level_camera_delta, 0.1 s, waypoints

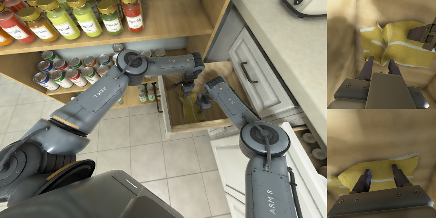R 247 718 291, -7 100 -1, 19 0 -98, 60. L 144 673 382, 2 100 0, 16 0 -99, 45. Base. Head 31 69. Camera 1184, 0 93 36, 100 0 0

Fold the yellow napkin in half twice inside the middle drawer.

R500505497500499500501 L495500506502470498497 B500500500
